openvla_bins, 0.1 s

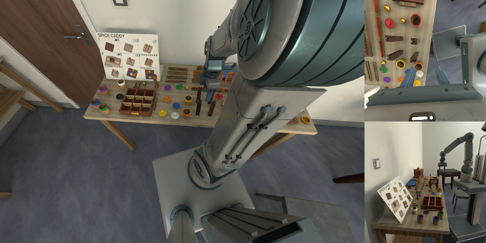R 116 -129 630, 0 50 87, 12 86 -50, 50. Base. Head -17 60. Camera 733, 0 -50 -87

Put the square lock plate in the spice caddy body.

128 128 128 128 128 128 116 129 128 125 128 128
